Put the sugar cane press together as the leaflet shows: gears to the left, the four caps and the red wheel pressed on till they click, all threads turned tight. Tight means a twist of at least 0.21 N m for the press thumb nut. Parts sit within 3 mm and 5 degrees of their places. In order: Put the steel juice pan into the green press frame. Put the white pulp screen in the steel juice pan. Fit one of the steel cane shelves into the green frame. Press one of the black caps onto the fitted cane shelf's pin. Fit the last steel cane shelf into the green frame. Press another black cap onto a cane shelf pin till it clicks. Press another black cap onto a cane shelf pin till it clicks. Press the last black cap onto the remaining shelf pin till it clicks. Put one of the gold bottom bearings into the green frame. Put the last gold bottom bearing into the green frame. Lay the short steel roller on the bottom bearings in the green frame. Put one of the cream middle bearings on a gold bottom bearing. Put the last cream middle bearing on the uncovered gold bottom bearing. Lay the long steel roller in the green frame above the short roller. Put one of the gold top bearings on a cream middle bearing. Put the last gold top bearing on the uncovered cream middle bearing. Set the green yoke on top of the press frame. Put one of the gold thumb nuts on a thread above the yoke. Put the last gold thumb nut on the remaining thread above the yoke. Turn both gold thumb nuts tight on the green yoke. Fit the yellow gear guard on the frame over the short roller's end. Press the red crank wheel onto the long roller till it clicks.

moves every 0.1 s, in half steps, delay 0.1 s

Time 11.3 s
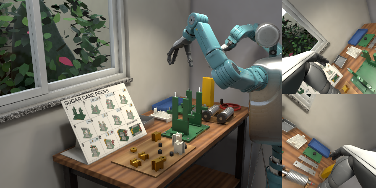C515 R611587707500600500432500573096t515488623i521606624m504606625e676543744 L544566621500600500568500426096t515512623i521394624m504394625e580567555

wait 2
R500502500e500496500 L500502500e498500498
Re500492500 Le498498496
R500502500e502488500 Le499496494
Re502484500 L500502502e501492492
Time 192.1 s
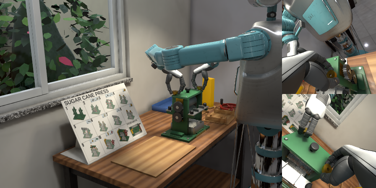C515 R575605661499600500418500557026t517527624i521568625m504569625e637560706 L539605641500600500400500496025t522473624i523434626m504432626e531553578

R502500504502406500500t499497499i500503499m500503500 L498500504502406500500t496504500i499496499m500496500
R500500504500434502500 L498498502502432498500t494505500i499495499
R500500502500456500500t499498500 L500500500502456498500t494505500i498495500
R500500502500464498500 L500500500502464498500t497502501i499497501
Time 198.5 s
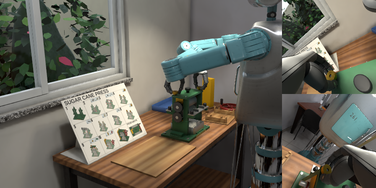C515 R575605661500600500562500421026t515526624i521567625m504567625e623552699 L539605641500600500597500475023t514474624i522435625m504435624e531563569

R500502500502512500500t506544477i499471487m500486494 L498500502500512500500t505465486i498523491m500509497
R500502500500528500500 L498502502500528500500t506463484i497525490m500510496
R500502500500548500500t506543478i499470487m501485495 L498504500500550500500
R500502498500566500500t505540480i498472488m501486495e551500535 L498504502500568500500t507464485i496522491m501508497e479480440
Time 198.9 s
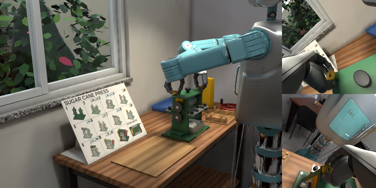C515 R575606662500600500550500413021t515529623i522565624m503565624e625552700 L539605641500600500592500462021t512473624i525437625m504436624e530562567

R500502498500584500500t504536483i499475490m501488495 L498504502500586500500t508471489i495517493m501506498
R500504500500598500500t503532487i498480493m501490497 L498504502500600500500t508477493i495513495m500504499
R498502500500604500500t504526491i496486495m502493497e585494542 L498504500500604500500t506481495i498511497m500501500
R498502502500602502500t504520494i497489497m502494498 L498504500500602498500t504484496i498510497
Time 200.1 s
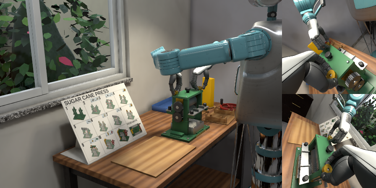C515 R575606660501600500400501491021t516530624i522565625m504567625e654553714 L539605641500600500426500433021t518472624i521434625m504437624e525553555

R499502506502608500500t502527489i498481493m500488495 L500502502500606500500t500470488i498523492m501507498
R499502506502600500500t501513496i498492497m500495498e422532457 L498502502500598500500t500486496i501511497m500503499e533486601
R501502506502586500500t499500500i499500500m501500500 L498502504500586500500t500501500i503501500m500500499
R503502506504534498500t499499500i500501500m501502500 L500502502500534502500t500501500i501500500m500499500
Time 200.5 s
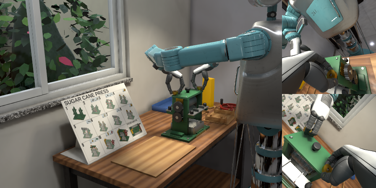C515 R575606661499600499425500566023t517528624i522566625m504567625e636562704 L539605641501600500400501507023t518472624i522433626m504436624e532552579

R503502506502468498500t499499500i500501500m500502500 L500502502500468502500t500502500i500499500m500499500
R502502504502422498500t499499500i500502500m500502500e564468542 L498502500500422502500t500502500m500498500e467508423
R502500502502398500500t499498499i500503499m500504500 L500502500500400500500t500504500i500497500m500496500
R502500502500390500500i500502500m500502500 L500500500500392498500t499505500i500496499m500494500
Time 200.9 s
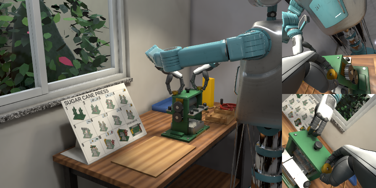C515 R575606661501600500407500537028t516526624i522569625m505570625e642559708 L539606641499600500404499473028t518475624i522431626m504434624e529553572

R502500500500390498500e558454527 L500498500502392498500t498503500i499496499m500494501e477492401
R500498502500398500500e530446519 L500498500502400498500t498501500i499499500m500497501
R498498502498410502500 L500500500502408498500t498500500
R498498504498416502500t500498501 L502500500502416498500
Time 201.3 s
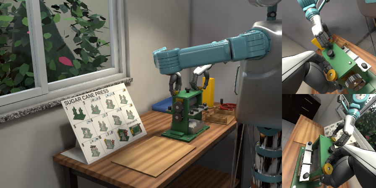C515 R575606661501600501408502462031t516525623i522571625m504571625e654550714 L539606641499600499450499414036t516479624i521427625m504428625e524552553

R498498504498416500500 L504500498502418498500e501510470
R496498502500416500500 L502500500502416500500e505530484
R498498500500412500500 L498500500500412500500
R500500500498404500500 L498498502500404500500
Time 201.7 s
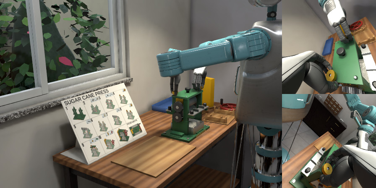C515 R575606661500600501447501415033t516523624i522571625m504571625e650547713 L539606641500600499509499400035t515479624i521428626m504428625e524553546

R500500500498396500500i499500500 L500498502502396500500
R498500500500392500500t499499500i499501500 L500500502502390502500
R498500498500394500500t499503500i499497500m500497500e410500450 L498500502500392502500t500497500i500505500m500503500
R500500498500404498500t499505500i500496500m500496500 L500500502500404500500t500496501i500506500m500505501
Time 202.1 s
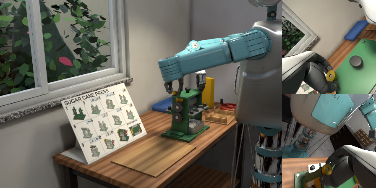C515 R575606661500600500521500402034t515522624i521571625m504571625e635551707 L539605641500600501576500435035t515479624i521428626m504428625e526559555

R500500500502424498500m500496500 L502500500498424500500t500501500i500506499m500505500e524514570
R500500502502458500500t500499500i500496500m500496500 L500500498498458502500i500504500m500505500
Rt501507498i500496499m500499499 L500500498498486502500t500491498i500506499m501503499
R502502500504498500500t503526491i499485495m500494497 Lt502471492i499517495m501508497
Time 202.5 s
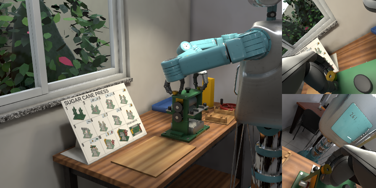C515 R575606661500600499562499421027t515525624i521567625m504567625e623551699 L539605641500600501597500475029t515478624i521434625m504434625e531563569

Rt505541482i499474489m500488495 L502502500t505457482i499528488m501513494
R500500500t506544477i499471487m500486494 Lt505459481i499528487m500514494
R500500500500504500500t506544478i499470487m500486495 L498502498500510500500i500529487m500515494
R500500500500518500500m501486495 L498502498500540500500t502462483i504528488m501512495
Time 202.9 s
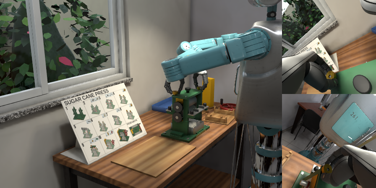C515 R575606661500600500562500421022t515529623i521566625m504565624e623550698 L539605641500600500597500474021t518472624i516435625m503437624e531563569

R500500498500536500500t505537483i498475490m501488496 L498502498500570500500t499467486i502524490m501510496
R500500498500556500500t504530488i498481493m502491497e543498532 L498502498498594500500t498474490i500518493m501507497
R500500498500574500500t503524492i499485495m501494498 L498502498498606500500t496481494i501513496m501505498
R498500500500588500500t501520494i501488497m501495499 L496502498500608500500t495487496i500509497m501503499e483468424
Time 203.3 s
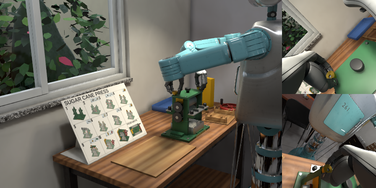C515 R575606661500600501533500406022t515528624i520565625m503565624e628551702 L540605641500600499568499427021t518472624i522437625m503436624e527560558

R498500500500594502500t501514496i500491498m501496499 L496502498500606500500t495491498i499506499m501502500
R500500502500590502500 L494502497500598498500t496492499i499505499m500502500e491462467
R500502502500584500500t501515496i498490497 L492502497502590498500t497491498i499506498m500503499
R498502502500582500500t502519495i498487496m501493498e550480521 L492502499502584500500t498487496i499508497m500505498
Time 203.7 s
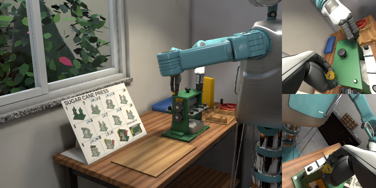C515 R575606661500600501461501408023t515528624i522566625m504567625e646550712 L540605641500600499492499400023t516474624i521437625m504435625e524552547

R498502502500582500500t503524492i498484494m501491497 L492502501502584500500t498488496
R500502504500582500500t503526491i498483494e537498511 L492502503502586500500t498486496i499510497m500506498
R500502502500582500500t503525491e532536503 L492500503502588500500t499477493i499515495m500508497
R500502502500586500500e523570492 L492500503500592500500t499470489i499520492m501511496
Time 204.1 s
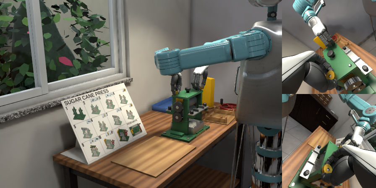C515 R575606661500600501420501440022t515529624i521566625m504567625e653547714 L540606640500600500441500419022t517473624i521436625m504435625e524552551

R500502504500592500500e503574484 L493500505500596500500t499470489i499521492
R499502506500600500500 L493500505502604500500t498472489i499520492
R499502506502606500500t503523492 L495500508502604500500t499486496i499510497m500505498
R499502506502608500500 L495500508500592500500t500501500i499500500m499501500
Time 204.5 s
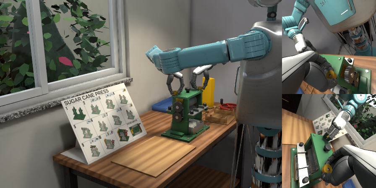C515 R575606661500600500401500516022t515529624i521566625m504567625e650563710 L539606640500600500401500488021t517472624i523436625m505435625e530554573

R499500506502602500500t501512497i500491498m500495499 Li499499500m499500500
R501500506502590498500t499500500i500499500m500501500e426528451 L499500506500482502500t499502500i499499500m500499500e493496485
R502500504502546498500t498499500i500501500e456492480 L500500504500430502500t499502500i499499500m500498500
R502502502502482498500t498499500i499501500m500503500 L498500502502402500500t499502500m500497500
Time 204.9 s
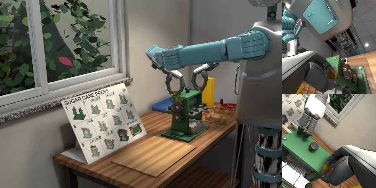C515 R575606661500600500426500567025t516527624i522567626m504567625e639569703 L539605641500600500400500494026t518474624i523432626m504433626e532553578

R504502504500430498500t499499500i499502500m500503500 L500500502502392500500t499504500i499498499m500496499e468504393
R504502504500402498500t499498500i500502500m500503500 L500498502502388500500t500502500m500497499
R502500502500396500500t499497499i500504499 L500498500502394498500t500501500
R500498500500404500500 L500498500502406498500t499501500i500498500m500499500
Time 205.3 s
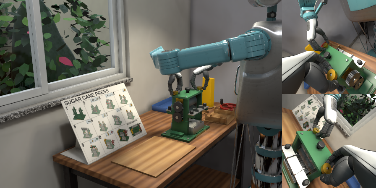C515 R575606661501600501402501522030t515525624i521570626m504571625e647563709 L539606641499600499434498425032t517477624i521430625m504429625e525553557

R500498500500414500500m500501500 L500500500502414498500
R500500502498416500500t500499500i500499500 L502500500502418498500t498501500e501504472
R498500502498414500500 L502500500502416498500e505524484
R496498502498414502500i500499501 L500500500500414500500
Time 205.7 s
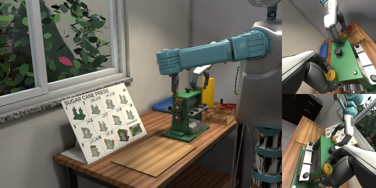C515 R575606661501600501409501458034t515523624i521572625m504572625e656556713 L539606641500600499491499400034t516478624i522429625m504429625e524552547

R498500502498412502500t501499501 L500500502502410500500
R498500502500408500500 L500498502502408500500
R498500500500402500500 L500500502500402500500
R500500498500394500500 L498500502500394500500t500499500i500501500
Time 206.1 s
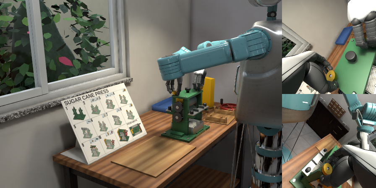C515 R575606662500600501455501411035t515521625i521572626m504572625e650554712 L539606641501600500555500417034t515478624i522429625m504429625e525557550

R500500498500390500500 L498500500500400502500t500496500i500504500m500504500e522522586
R500500500500390498500t500503500i500497500m500498500 L500500500498412502500
R500498500500398498500t500506500i500494500m500495500 L500500500498444502500t500496500i500504500
R500498500502412500500i500494500m500495500e432484456 L500500500498478502500t500501500i500504500m500504500
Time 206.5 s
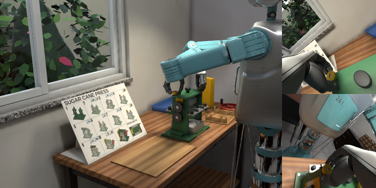C515 R575606661500600500533500406032t515523625i521570626m504571625e633556704 L539605641500600501595500470029t515476624i522432625m504432625e530563566

R500500500502444500500t500505500i500495500m500495500 Lt501492498i499504499m500501500
Rt500509498i500494498m500498499 Lt503476493i499513496m501506498
Rt502524492i499485494m500494497 Lt504462485i499521492m501510496
Rt503534486i499478491m500491496 L500500500t506456479i499526488m501512495
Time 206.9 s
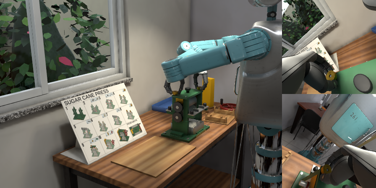C515 R575606661500600499562500421025t516526625i521566626m504566625e623554698 L539606641500600500597500475023t515474624i521435625m504435624e531563569

Rt503531488i499480493m501492497 L498500500500502500500t506456478i499528487m500512495
R500500500502526500500t503532487i500479492 L498500502500526500500t506458479i498527488m500511495
R500500500502560500500t503530488 L498500502500558500500t506461482i500524490m500510496
R500500500500586500500t504527490i499482494m500494498 L498500500500586498500t505466486i499520492m501507497e473474423
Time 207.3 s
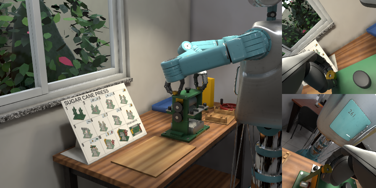C515 R575606661500600501544501410022t513528624i523565625m505565624e627555701 L539606641500600500590500456021t512472624i525436625m504436624e529562564

R500500500500602500500t505523492i498485495m500495498 L498500502500604498500t507472490i495515494m501505498
R500500500500608500500t505521493i498486495m500496498e590498548 L498500502500610500500t506478493i497512496m501503499
R500500500500608502500t505518494i498488496m500496499 L498500502500608500500t504482495i499510497m500501500
R500500502498600502500m500497499 L498500502500602498500t502484496e490460461
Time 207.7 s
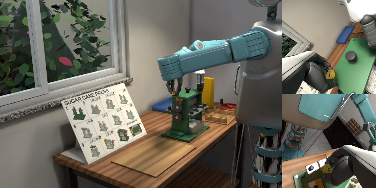C515 R575606661501600502478502402022t514528624i522566625m504565624e640555709 L539606641500600499542499409022t515473624i521435625m504436624e525558551

R500500502498590502500t505519494i498486496m500496499 L498500502502592498500t501483494i499512496
R500500502500586502500t504522493i499484495m500495498 L498500502502586498500t502480494i499513496m501503499
R500500502500586500500t504526490i499480493m500493497e531504507 L496500502502586500500t502476492i500516495m501504498
R500500502500584500500t504527490i499479493 L498500504502586500500t503467486i499523491m501508496
